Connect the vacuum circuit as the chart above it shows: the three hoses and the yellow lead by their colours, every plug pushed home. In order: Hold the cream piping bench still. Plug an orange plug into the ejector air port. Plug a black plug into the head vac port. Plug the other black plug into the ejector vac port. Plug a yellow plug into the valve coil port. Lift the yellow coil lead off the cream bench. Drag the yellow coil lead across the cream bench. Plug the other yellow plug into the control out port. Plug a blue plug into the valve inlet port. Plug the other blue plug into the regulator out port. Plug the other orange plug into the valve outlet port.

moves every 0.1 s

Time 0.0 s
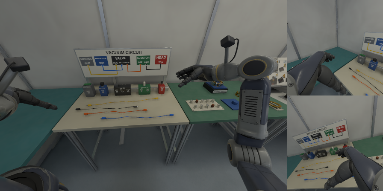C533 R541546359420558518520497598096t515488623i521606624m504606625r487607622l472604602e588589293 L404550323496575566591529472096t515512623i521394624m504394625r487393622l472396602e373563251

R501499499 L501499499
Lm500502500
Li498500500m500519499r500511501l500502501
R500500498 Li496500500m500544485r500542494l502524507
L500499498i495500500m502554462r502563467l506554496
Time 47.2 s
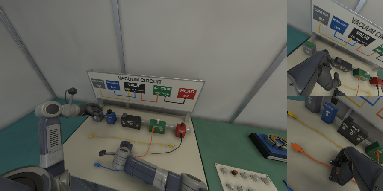C533 R463668332486599501506500600010t517529606i518564608m506543574r490541566l478539559e543623276 L438599357581557508529472408015t517474606i517432608m506457574r490460566l478461560e413623280

Rt500503500i501494499
Ri501494500
Rt500502501i501495500
Ri500499500
Rt501509497i502491495m500500499r500500498l500500499
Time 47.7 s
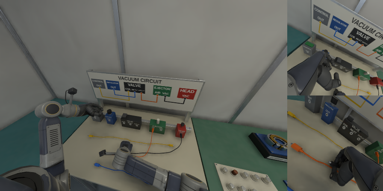C533 R463668332486599501506500600005t518531606i519558608m506543574r490541566l478539559e543623276 L438599358581557508529472408015t517474606i517432608m506457574r490460566l478461560e412623280

Rt502516492i503484490m500500497r500500497l501500497
Rt501512495i502487493
Rt500509496i501490495m500500497r500500497l501500497
Rt500508497i501491496m500500497r500500497
Rt500507497i501492496r500501498l500501498
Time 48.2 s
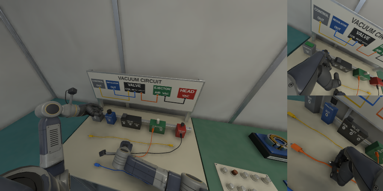C533 R463668332486599501506500600002t518533606i519557608m506543570r490540561l479539556e543623276 L438599358581557508529472408015t517474606i517432608m506457574r490460566l478461560e412623280

Rt500505498i501493497l500501499
Rt500503499i500495498
R504491499498504502500m500500501r499500501l500500501
R507475500496509505500
R514467501494515509500t500504498i501494497m500500502r500500502l500499502
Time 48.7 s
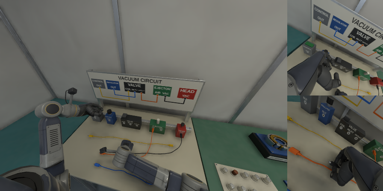C533 R464665332484599500510502599002t518533607i518557608m506543569r490541561l479540555e543623276 L438600357581557508529472409015t517474606i517432608m506457574r490460566l478461560e413623279

R524470500492521511500m500500501r500500501
R531477500491525513500t500505497i501493496
R534482501490526514500t500506497r500500499l500500499e512507492
R536487501490526514500i502492496m500500499e513507490
R536491500490526514500t501507496i502491495
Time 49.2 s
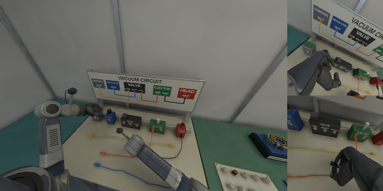C533 R480651333457590497551527582002t518533606i518557608m506543570r490541562l478539556e549627271 L438599357581557508529472408015t517474606i517432608m506457574r490460566l478461560e412623279

R536495500490526513500
R536497500489525513500t500508496i501490495r500500499
R537499500490525514500
R537501499490526514500t500510495i502489494m500501499l501501499
R537503499490526514500
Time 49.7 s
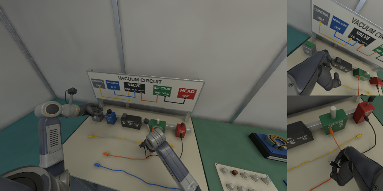C533 R499649333435576508571557542002t518533607i518557609m506543569r490541561l478540555e554632261 L438599357581557508529472408015t517474606i517432608m506457574r490460566l478461560e412623279

R537504499490525513500t501511494i503488493r500501499
R536504499490525513500
R536505499490526514500t501512493i501487491m500500499l500500499
R532505499491523512500
R527504499493519510500t502514492i497487491m500500499r500500499
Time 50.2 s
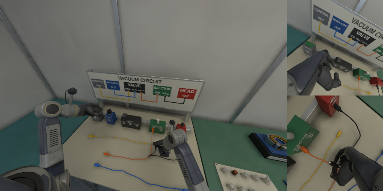C533 R518652334426561529563578496002t518534607i518557609m506544567r490542560l479540554e555635252 L438599357581557508529472408015t517474606i517432608m506457574r490460566l478461560e412623279

R517503499496512506500
hold
R501500499t502515491i503484490m500500499r500500499l500500499
hold
Rt502516490i503483489m500500498l500501499
